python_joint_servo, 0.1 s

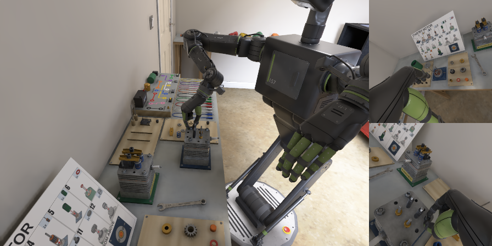R joints 94 47 -111 132 39 -71 108, 425 -123 131, 3 18 -98, 99 -12 1, 1, tips 15 36 124, 16 60 125, 7 44 64, -10 41 57, -22 41 52. L joints 55 71 -16 123 76 -102 37, 405 344 339, 0 0 -100, -100 0 0, 96, tips 15 12 123, 21 -106 124, 4 -106 125, -13 -107 122, -28 -104 102. Torso joints 443. Base. Camera 780 530 652, -36 -74 -56, -90 43 2
right.servo_j([1.636, 0.824, -1.940, 2.299, 0.677, -1.243, 1.886])
right.gripper.move(0.001)
right.move_thumb(0.015, 0.036, 0.124)
right.move_index(0.016, 0.060, 0.125)
right.move_middle(0.007, 0.044, 0.064)
right.move_ring(-0.010, 0.041, 0.057)
right.move_little(-0.022, 0.041, 0.052)
left.servo_j([0.955, 1.234, -0.278, 2.149, 1.326, -1.784, 0.651])
left.gripper.move(0.096)
left.move_thumb(0.015, 0.012, 0.123)
left.move_index(0.021, -0.106, 0.124)
left.move_middle(0.004, -0.106, 0.125)
left.move_ring(-0.013, -0.107, 0.122)
left.move_little(-0.028, -0.104, 0.102)
torso.move(0.443)
base.move(0.000, 0.000, 0.000)

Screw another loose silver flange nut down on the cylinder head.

right.servo_j([1.571, 0.634, -1.865, 2.254, 0.768, -1.642, 2.324])
right.gripper.move(0.000)
right.move_thumb(0.017, 0.046, 0.120)
right.move_index(0.018, 0.047, 0.121)
right.move_middle(0.007, 0.045, 0.063)
right.move_ring(-0.010, 0.043, 0.056)
right.move_little(-0.021, 0.042, 0.051)
left.servo_j([0.943, 1.240, -0.274, 2.153, 1.325, -1.774, 0.652])
torso.move(0.446)
